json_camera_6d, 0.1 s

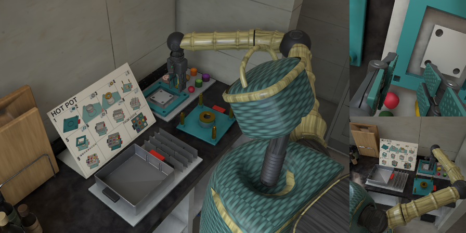R 14 -146 1686, 2 74 67, -78 -40 47, 39. Base. Camera 1121, -1 -74 -67
{"arm": {"position": [0.014, -0.146, 1.686], "rotation": [-0.621, 0.534, -0.574, -0.784, -0.404, 0.472], "gripper": 0.039}, "base": [0.000, 0.000, 0.000]}

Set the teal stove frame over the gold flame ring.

{"arm": {"position": [-0.033, -0.150, 1.710], "rotation": [-0.620, 0.536, -0.573, -0.784, -0.410, 0.466], "gripper": 0.039}, "base": [0.000, 0.000, 0.000]}
